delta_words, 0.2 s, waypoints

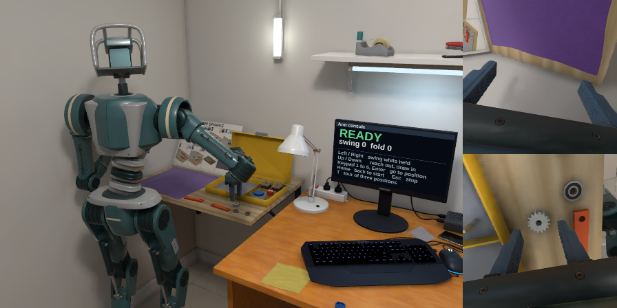R 7 764 1724, 0 100 0, -55 0 -84, 47. L -501 667 2015, 27 82 50, -64 54 -55, 110. Base. Camera 813, -1 31 95, 100 2 0

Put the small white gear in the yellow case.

R right 1 down 26 away 1 tipaway 0 L right 0 B500500500
